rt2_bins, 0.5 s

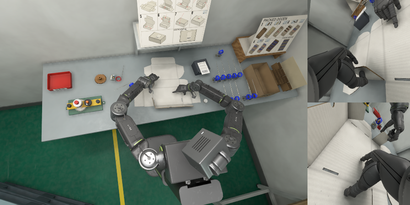R 515 -142 10, -1 -3 -100, 32 95 -3, 60, tips 15 -8 103, 13 91 103, 5 37 62, -8 34 56, -18 32 50. L 629 62 58, 21 -8 -98, -49 85 -17, 13, tips 17 -23 90, 14 -61 91, 5 -36 62, -9 -34 55, -18 -33 50. Base. Camera 142 246 1133, 27 -14 -95, -16 -98 9

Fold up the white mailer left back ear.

0 128 128 128 128 128 128 73 128 128 128 128 128 128 128 128 128 128 128 128 128 128 128 126 93 108 128 128 128 195 125 133 130 128 128 128 128 128 128 128 128 128 128 128 128 128 128 128
